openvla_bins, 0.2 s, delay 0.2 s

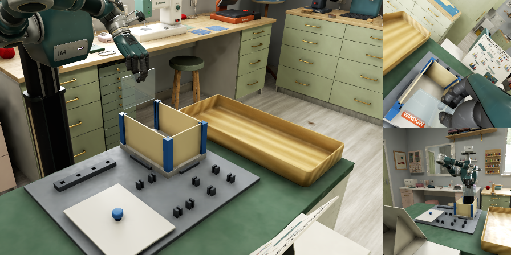R -166 -160 1137, 1 89 45, 71 32 -63, 0, tips 15 38 124, 24 52 125, 6 53 125, -10 42 56, -22 42 51. Base. Camera 650, 3 -88 -47

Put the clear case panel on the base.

129 131 131 125 130 127 0 128 128 128 128 128 128 128 128 128 128 128 128 128 128 128 128 128 128
